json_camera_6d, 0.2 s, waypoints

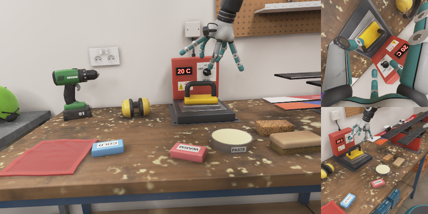R 192 -179 787, -20 80 56, 18 -54 82, 89, tips 0 -52 147, 113 -37 129, 31 43 146, -31 43 147, -112 -36 130. Camera 288, -6 -96 -28
{"arm": {"position": [0.192, -0.179, 0.787], "rotation": [-0.963, -0.266, 0.037, 0.180, -0.537, 0.824], "gripper": 0.089, "thumb": [0.000, -0.052, 0.147], "index": [0.113, -0.037, 0.129], "middle": [0.031, 0.043, 0.146], "ring": [-0.031, 0.043, 0.147], "little": [-0.112, -0.036, 0.130]}}

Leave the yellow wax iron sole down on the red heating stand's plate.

{"arm": {"position": [0.196, -0.193, 0.778], "rotation": [-0.964, -0.264, 0.039, 0.180, -0.534, 0.826], "gripper": 0.090, "thumb": [0.000, -0.053, 0.147], "index": [0.113, -0.037, 0.129], "middle": [0.031, 0.043, 0.146], "ring": [-0.031, 0.043, 0.147], "little": [-0.113, -0.037, 0.129]}}
